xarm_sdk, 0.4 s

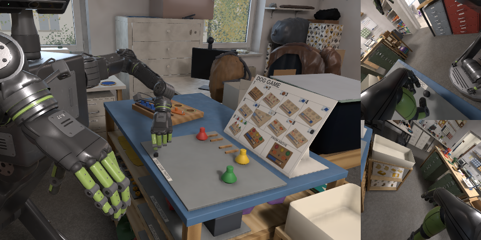R 376 -317 258, 0 0 -100, 100 0 0, 96, tips 15 -12 123, 21 106 124, 4 106 125, -13 107 122, -28 104 102. L 286 271 38, 0 0 -100, -23 97 0, 15, tips 17 -26 107, 18 -68 108, 6 -43 74, -10 -40 66, -22 -40 59. Base. Camera 594 -638 526, -22 91 -36, 97 25 4
right.set_servo_cartesian([375.7, -317.2, 257.8, -179.9, 0.0, 90.0])
right.set_gripper_position(850)
right.move_thumb(14.9, -12.0, 123.1)
right.move_index(21.1, 105.6, 124.2)
right.move_middle(4.0, 106.3, 125.3)
right.move_ring(-12.5, 106.7, 121.6)
right.move_little(-28.1, 104.4, 102.2)
left.set_servo_cartesian([286.4, 271.4, 38.3, -180.0, -0.3, -166.8])
left.set_gripper_position(128)
left.move_thumb(17.2, -26.0, 106.7)
left.move_index(17.5, -67.7, 107.7)
left.move_middle(5.8, -43.2, 73.8)
left.move_ring(-9.7, -40.3, 66.1)
left.move_little(-21.5, -39.6, 59.1)
base.move(0.0, 0.0, 0.0)

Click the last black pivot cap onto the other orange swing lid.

right.set_servo_cartesian([375.6, -317.1, 257.8, -179.9, 0.0, 90.0])
left.set_servo_cartesian([286.4, 269.6, 27.7, -180.0, -0.3, -166.7])
left.move_thumb(17.2, -25.8, 106.2)
left.move_index(17.7, -67.0, 107.5)
left.move_middle(5.7, -43.2, 73.9)
left.move_ring(-9.8, -40.3, 66.2)
left.move_little(-21.3, -39.6, 58.9)
base.move(0.0, 0.1, 0.0)
